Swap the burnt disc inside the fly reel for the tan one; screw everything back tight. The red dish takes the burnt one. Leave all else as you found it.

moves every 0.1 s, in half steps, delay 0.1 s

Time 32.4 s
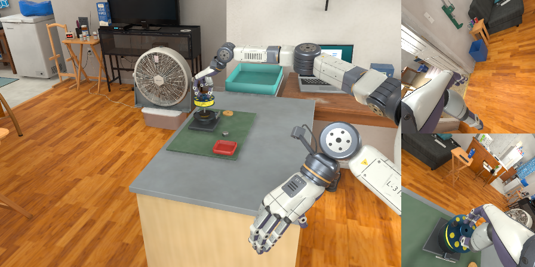C528 R497640604500600500409500542029t516525624i524568625m506568625r490540559l478540553e596592565 L536628379500600500593500537096t515512623i521394624m504394625r487393622l472396602e615612336

R485520415i499492498r500501499l500501499
R483542407
R483556407
R486570417r500501499
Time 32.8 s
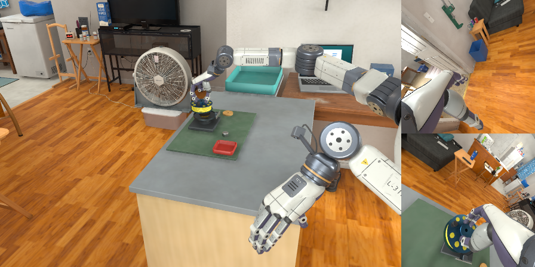C528 R494643588500600501409500542029t516525624i524568625m506568625r490541557l478541552e598594567 L536628379500600500593500537096t515512623i521394624m504394625r487393622l472396602e615612336

R488578431
R492584456
R496580476
R500562489
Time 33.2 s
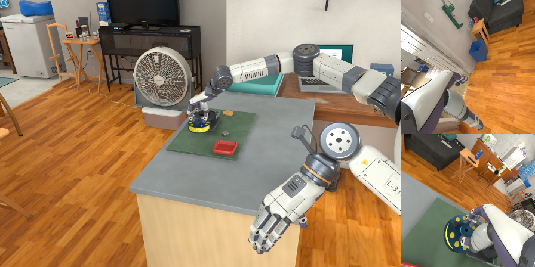C528 R491659573500600501409500542029t516525624i524568625m506568625r490542556l478542551e594593565 L536628379500600500593500537096t515512623i521394624m504394625r487393622l472396602e615612336

R499538498
R501518502
hold
hold
